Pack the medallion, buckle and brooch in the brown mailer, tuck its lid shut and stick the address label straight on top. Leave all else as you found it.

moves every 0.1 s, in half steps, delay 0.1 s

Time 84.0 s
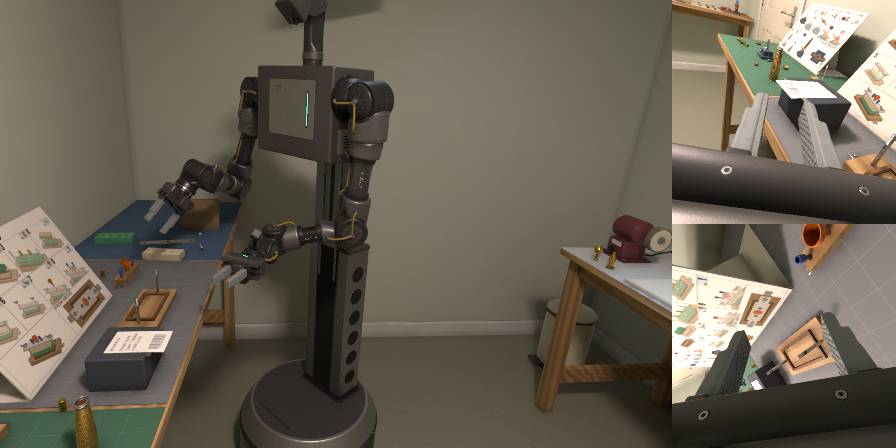C517 R366601548456567441530573561067e406589655 L434609478468502405405498532030e517594552

B511501499
hold
hold
hold
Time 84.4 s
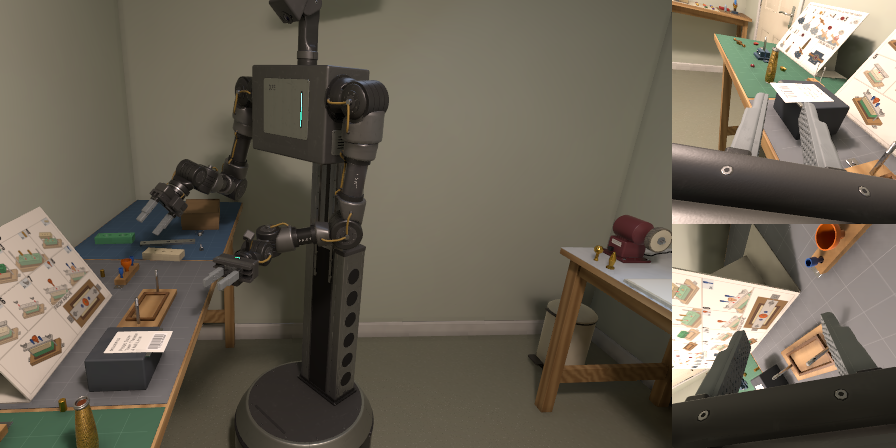C517 R363600546455567441530573561067e402589651 L431609476468502405405498532030e513594548

hold
hold
L493504482508510510500
L490506466519522520504
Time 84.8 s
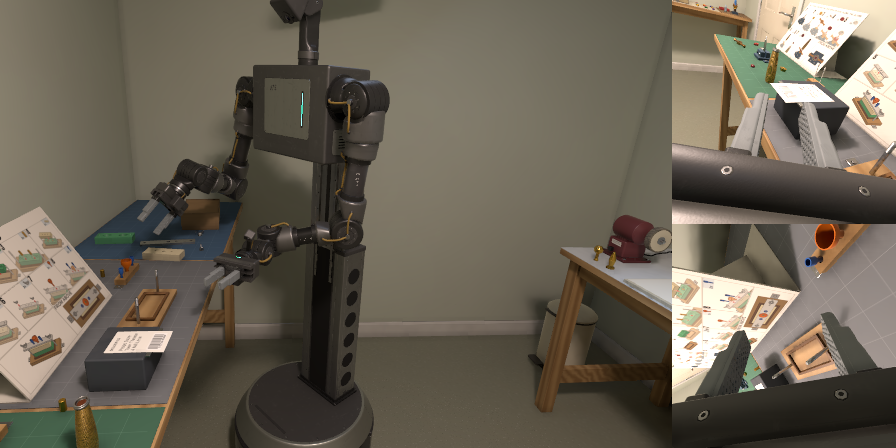C517 R363600546455567441530573561067e402589651 L431609476467502406406498533030e513594548

L489508449527532528500
L488510445533538531506
L486510442539540532500
L486510444543540532500
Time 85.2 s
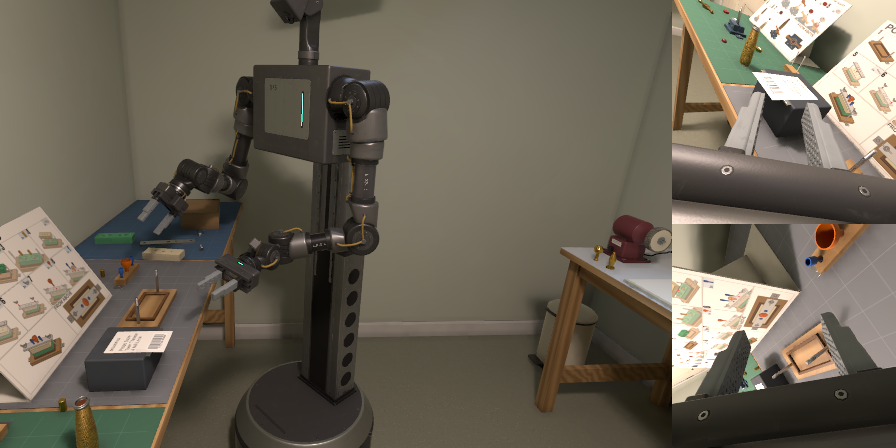C517 R364600546455567441530574561067e402589651 L429611467448511415416474548036e523594538

L487508449545538531500
R500500502 L489508453546536527504
L492506454549536523500
L494508454551536522500
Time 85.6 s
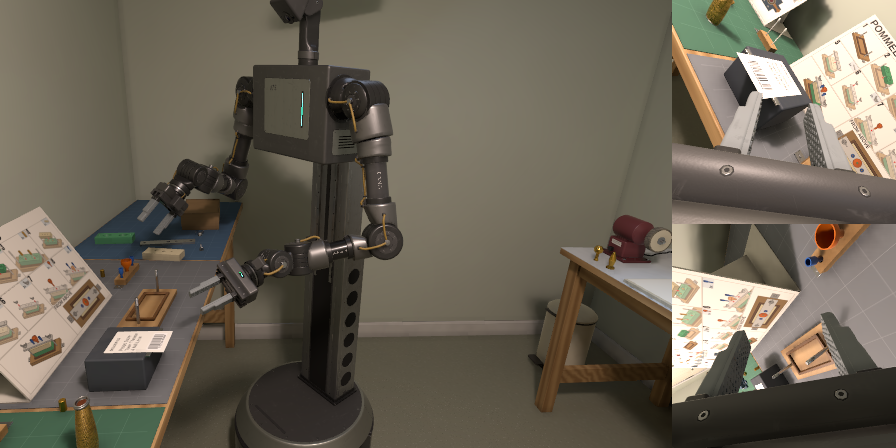C517 R363600546455567441530574561067e402589651 L426613457427521435436445554040e537591519

L497508453554534518500e542446384
L498510455554534516504
L500506457555532512500
L502508458557532511500
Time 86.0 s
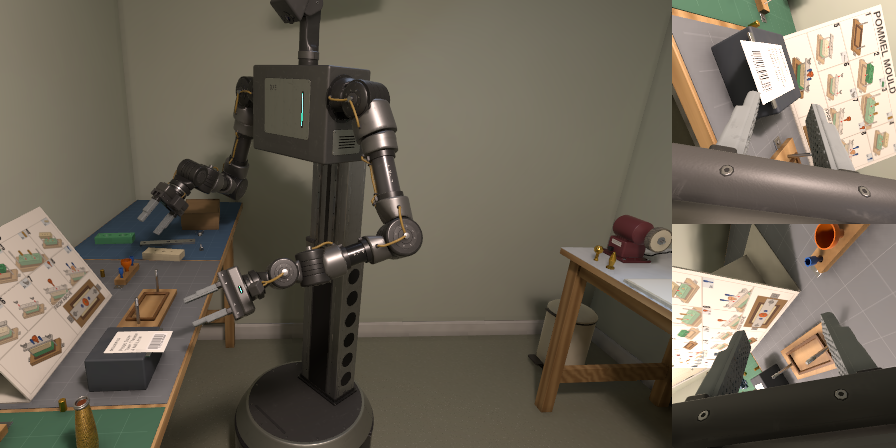C517 R363600546455567441530573561067e402589651 L426615448411529464457419540044e545579495

L504506458558532507500
L506508458558532503500
L506506456559530499500
L506506458558528497500
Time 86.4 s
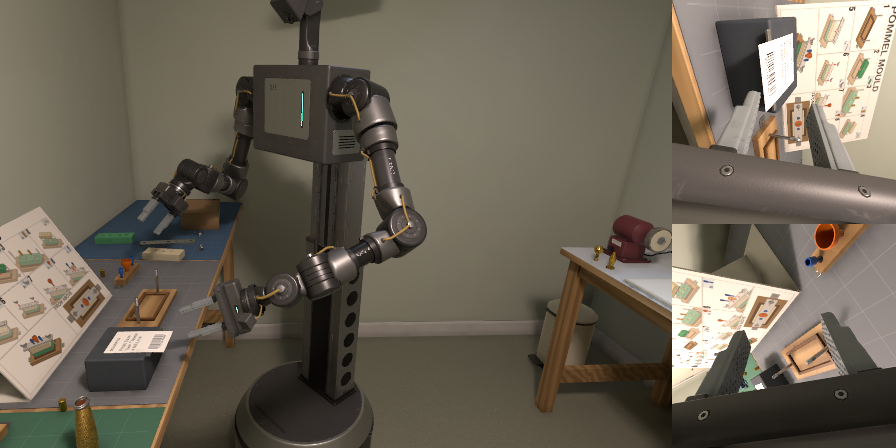C517 R363600546455567441530574561067e402589651 L426616441406534491465408519044e542573483

L507504463548524495500
L507502473538518495500
L505500487521510496500
hold
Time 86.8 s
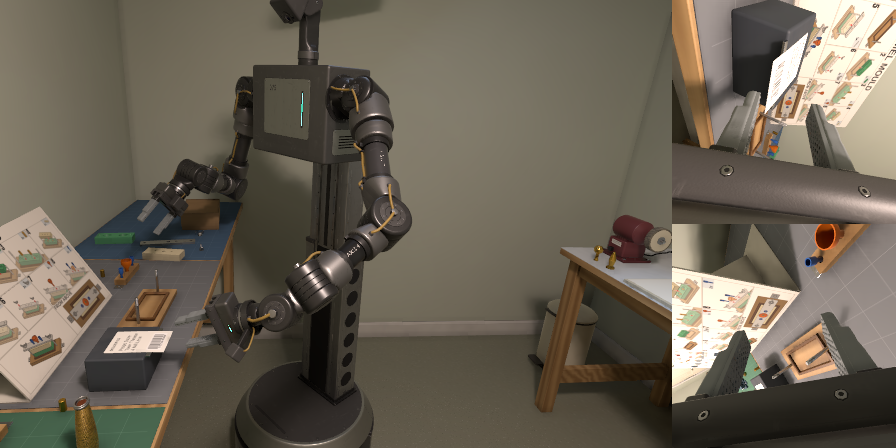C517 R363600546455567441530573561067e402589651 L427617435408535514464407496044e530563470

L500500500
hold
hold
hold
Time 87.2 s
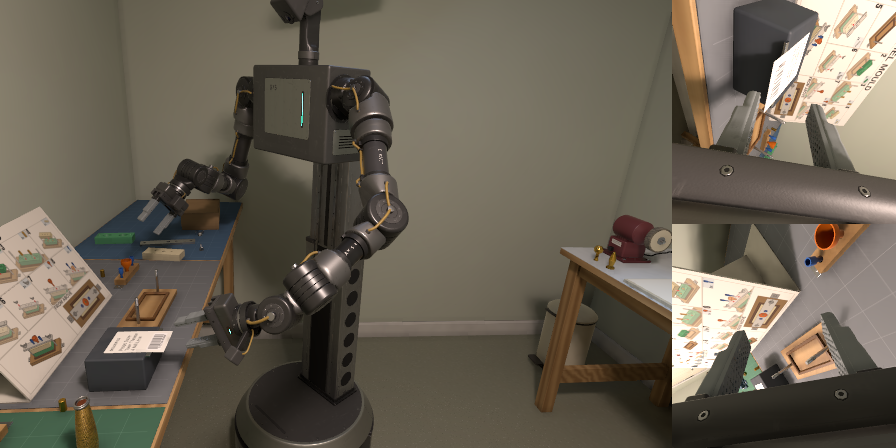C517 R363600546455567441530574561067e402589651 L428617434408536515463407495044e528562468

L478510506500502500500
L459518513
L448522517
L449520511500500498497
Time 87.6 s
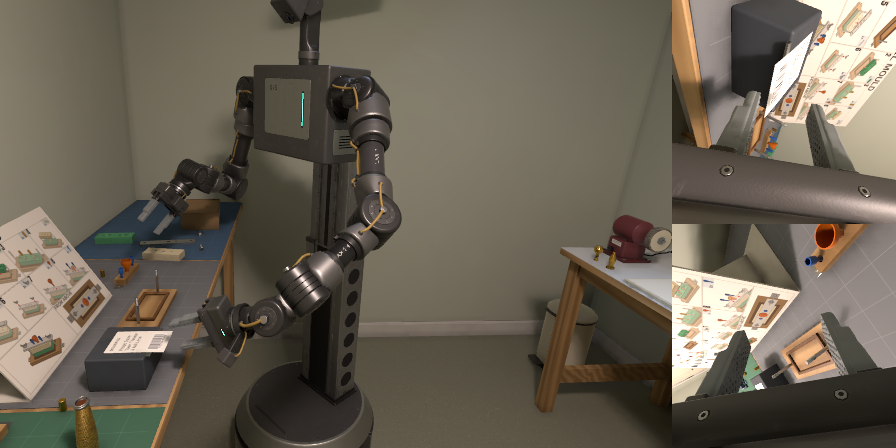C517 R364600546455567441530574561067e402589651 L423619436408535517463407495044e524562468

L456518508500500498497
L460514505
L477510504
hold
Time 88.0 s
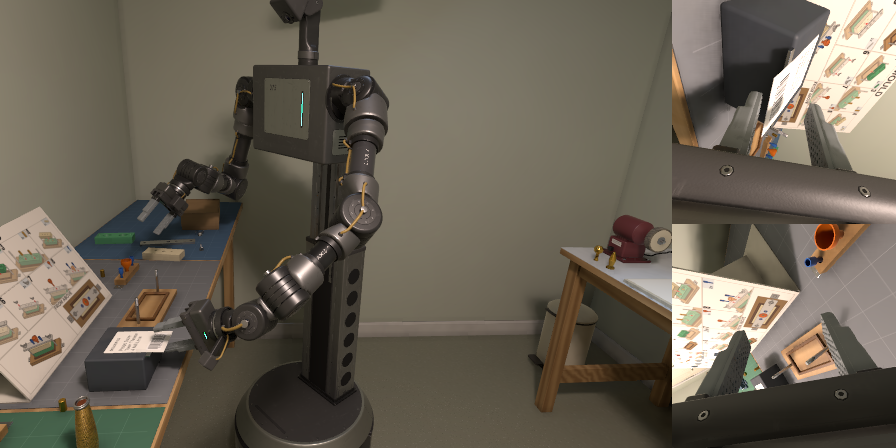C517 R363600546455567441530573561067e402589651 L415622437408536517463407495041e514563468

hold
L502500500500500500460
hold
hold
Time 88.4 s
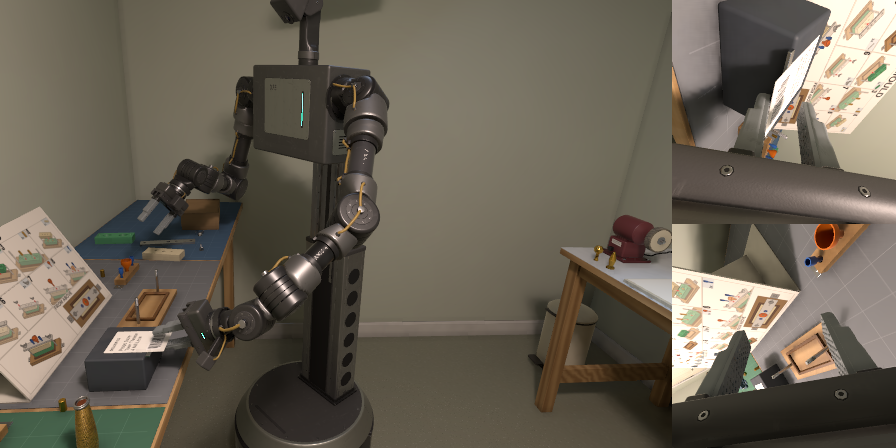C517 R363600546455567441530574561067e402589651 L414622437408536517463407495020e512563468

hold
hold
L500500502
hold
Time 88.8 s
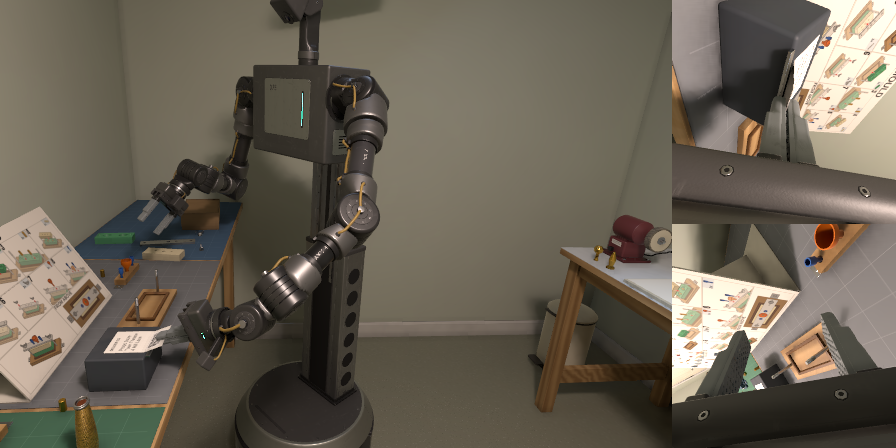C517 R363600546455567441530574561067e402589651 L414622437408536517463407495000e513563468

hold
L496478501
L492456500
L488432500
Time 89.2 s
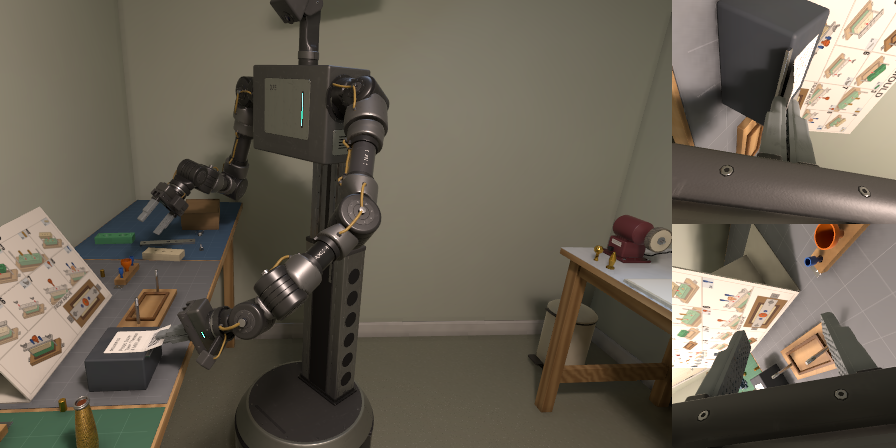C517 R363600546455567441530573561067e402589651 L414620437408536517462407495000e513563469

L488428500
L490416498
L494410499e536482484
L502416498
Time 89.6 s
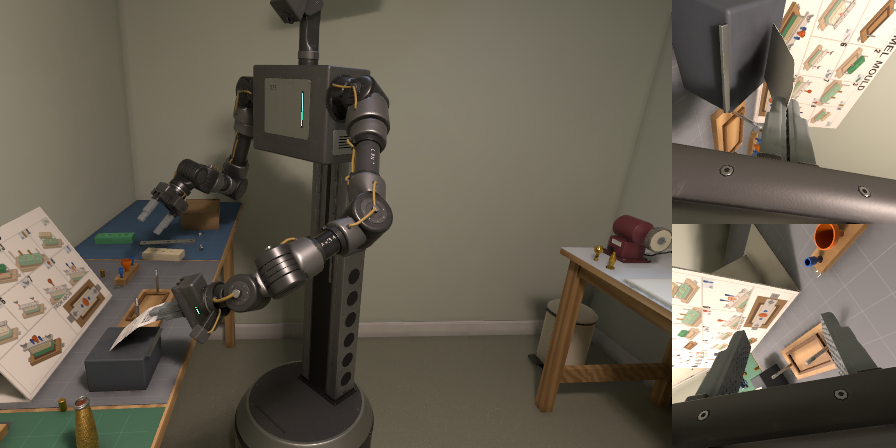C517 R363600546455567441530574561067e402589651 L412606437408536516462407495000e519561467

L510432502
L510460502
hold
L500498500
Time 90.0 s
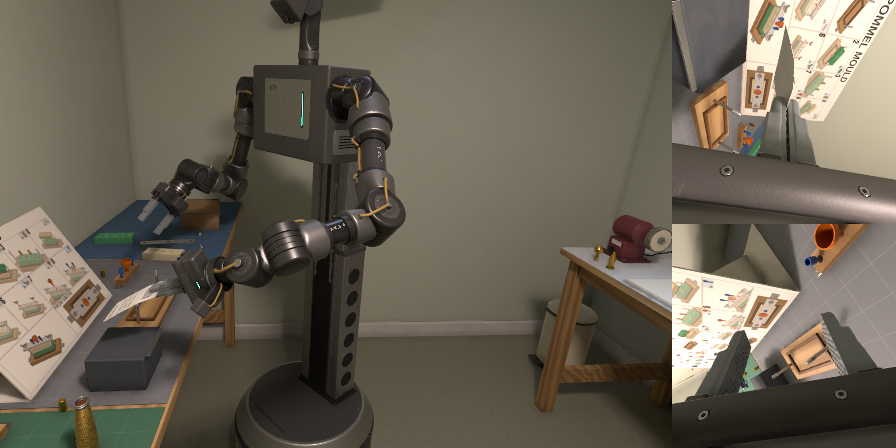C517 R364600546455567441530574561067e402589651 L413595437408536516462407495000e525559465

hold
hold
L502500498 B499500499
B493500499
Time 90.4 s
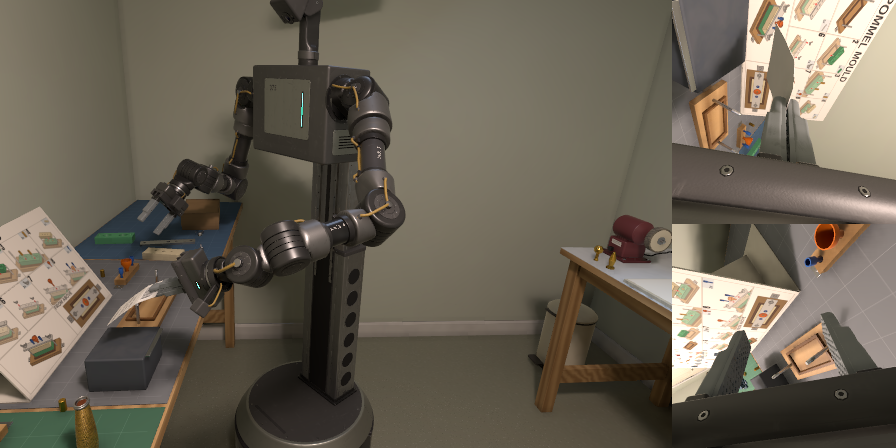C517 R363600546455567441530573561067e402589651 L413595437408536517463407495000e525559465

L502498500 B485500500
B476500505
B468499510
R506496503 B461499512
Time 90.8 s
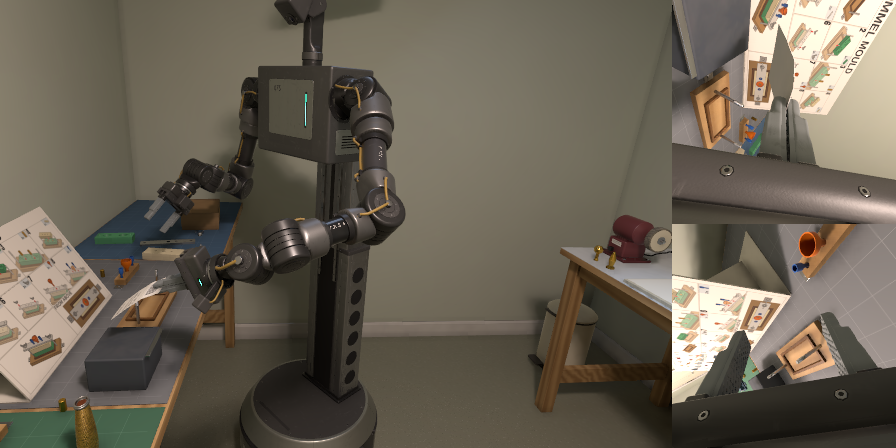C517 R367601554454567442531573560067e407589657 L414595443409536519462407496000e526558468

B453498512
B447498510
B441498509
B436498507
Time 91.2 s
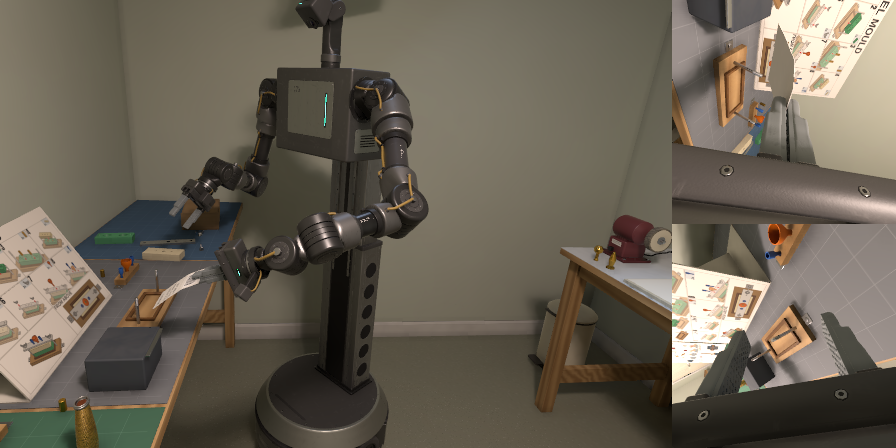C517 R382600566455567441531573561067e420589668 L431595456409536518462407495000e541558481

B431497506
B428497505
B426498502
B424498500
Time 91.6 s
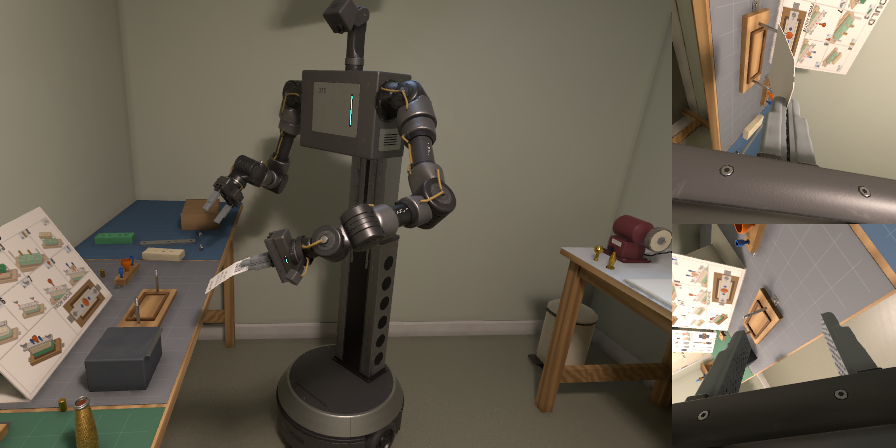C517 R406600587456567441530573561067e444589692 L456595478408536516463407495000e568558506

B424498499
B425498499
B427498497
B430499497
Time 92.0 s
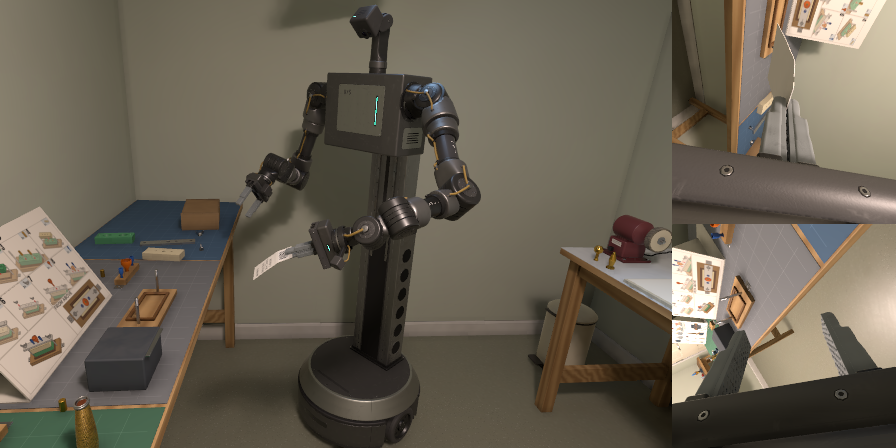C517 R425600606456567440529574561067e460589708 L476595497408536516463407495000e585558523

B433499496
B437499497
B443499498
B448499498
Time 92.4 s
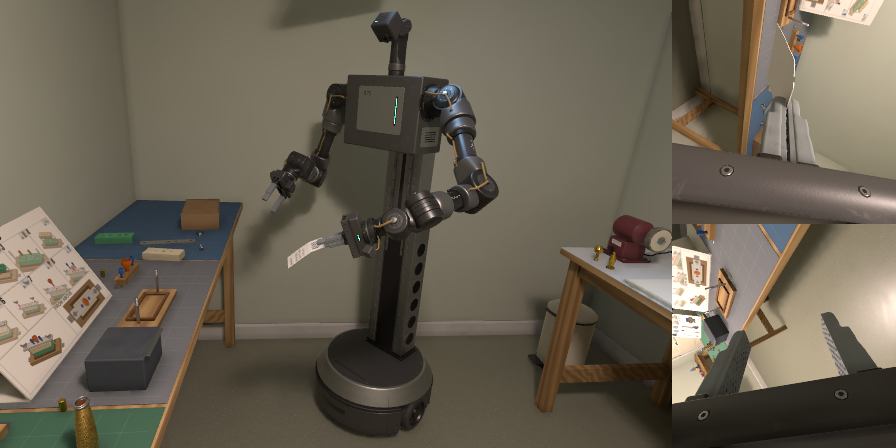C517 R444600625456567440529574561067e480589728 L495595517408536516463407495000e604559543

B456499498
B462499498
B471499497
B479499497
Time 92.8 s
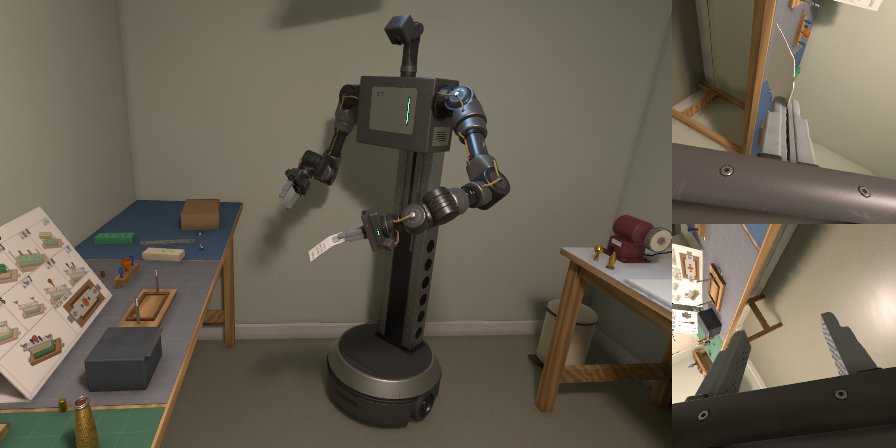C517 R458600639456567440529574561067e495589743 L509595530408536516463407495000e620559558

B487499497
B495499497
B503499492
B509499485
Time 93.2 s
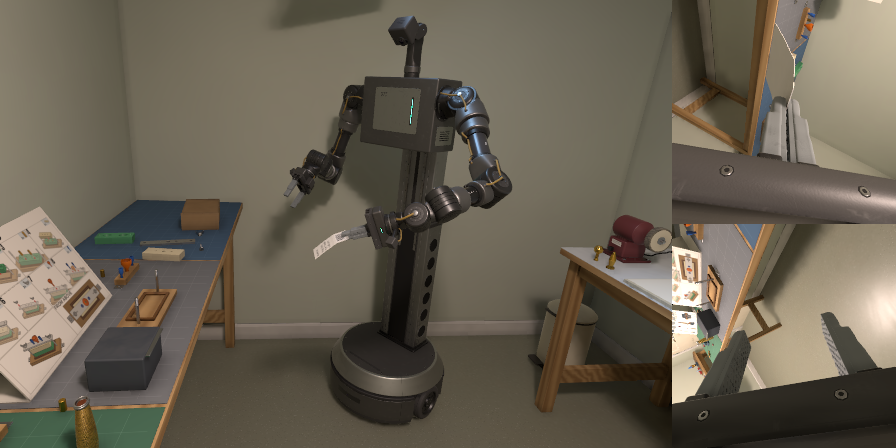C517 R459600642455567441530574561067e498589746 L509595533408536517463407495000e621559560

B514499477
R496502501 L494502501 B519499467
B524499457
B528498449
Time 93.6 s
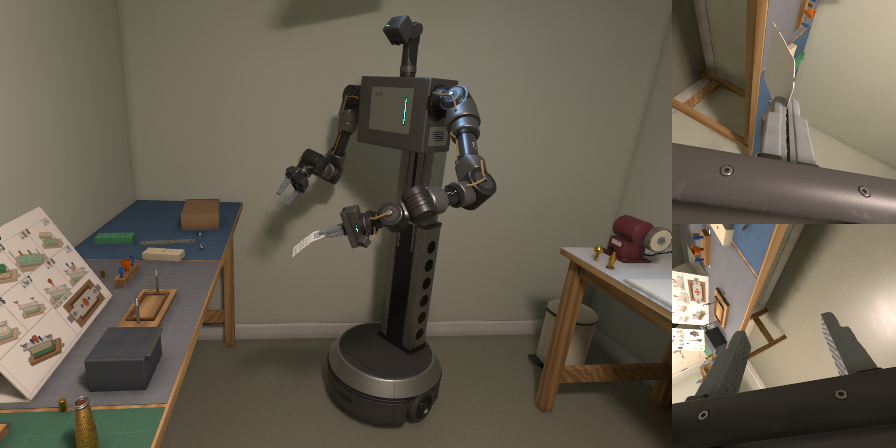C517 R450600649450567445535574558067e498589749 L490595536410536525463407499000e607559554

B532498441
R498502502 B534498435
L498500502 B537497429
B539497423
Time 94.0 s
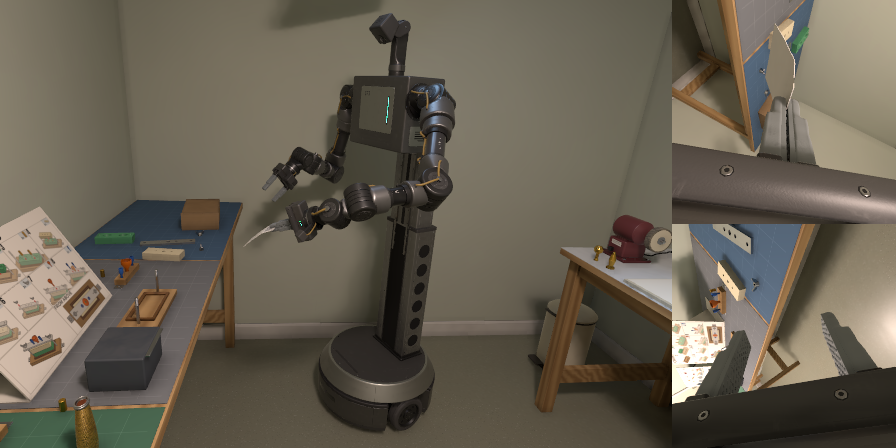C517 R434600666441567456545573550067e500589755 L451595547416536541463407506000e572559544

B540497421
L497500504 B541497420
B541497418
B540497421
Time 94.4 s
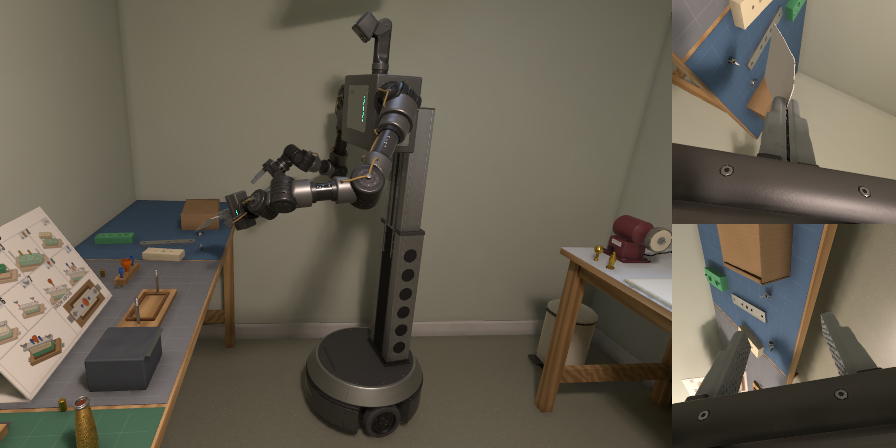C517 R419600691432567471556573538067e504589762 L407595572429536560465407514000e524559540

B539497422
L502498500 B537497426
B533498433
B530498441
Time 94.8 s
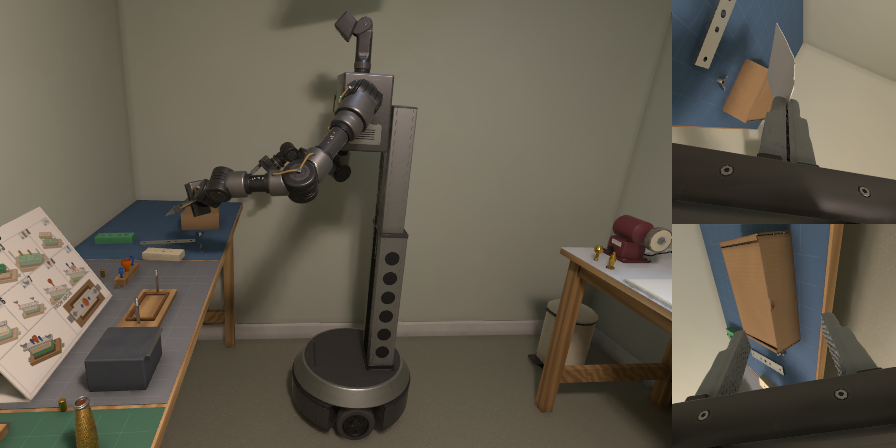C517 R410600718427567487563573525067e509589768 L372595605444536575469407522000e478559547

L504498499 B526498449
B522499456
L503498496 B517499468
R500498498 B512499477
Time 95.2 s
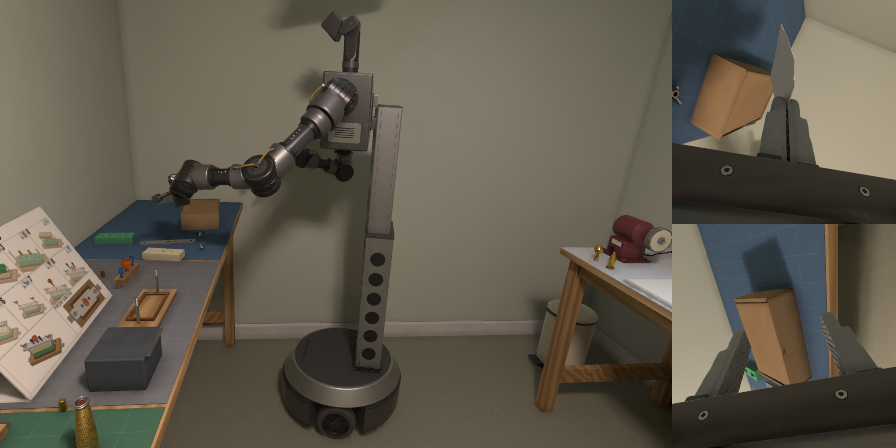C517 R407600736426567497566573515067e513589772 L353595629455536582473407526000e447559558

B507499486
R501498496 L505498495
L505498495
hold
